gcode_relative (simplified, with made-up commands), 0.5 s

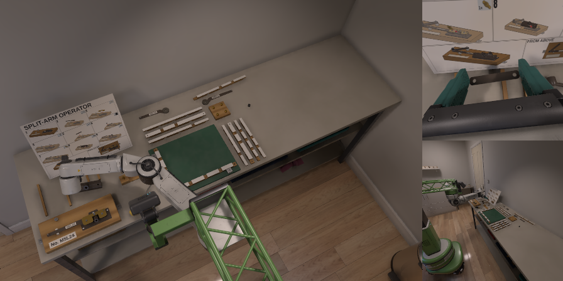R 951 412 930, 72 -8 -69, 4 -99 16, 86. Base. Camera 33 221 2460, 44 -25 -86, -45 -89 4

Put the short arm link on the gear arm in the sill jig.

G91 G1 X-86.1 Y58.6 Z16.4 A3.9 B1.2 C19.9 S75.8
